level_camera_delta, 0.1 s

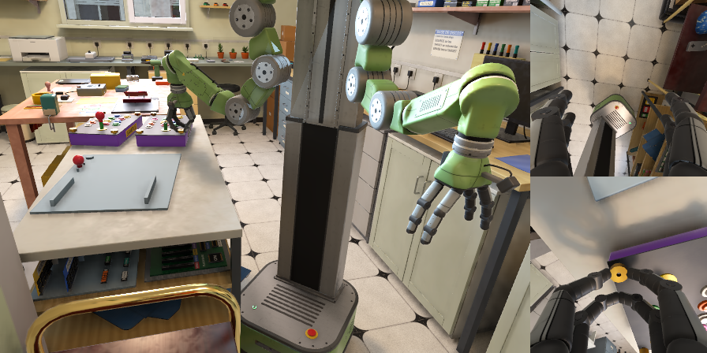R -314 419 1384, 2 99 14, -99 -1 16, 17, tips 18 -16 145, 18 17 145, -18 4 140, -18 -4 140. L 365 355 588, 0 100 0, -93 0 -37, 126, tips 18 74 147, 18 -74 147, -18 -74 147, -18 74 147. Base. Camera 494, 1 41 91, 100 -3 0

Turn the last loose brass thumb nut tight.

R508498496499558500485t500540471i500445453m500461465r500539465 L500500500500500500500 B500500500
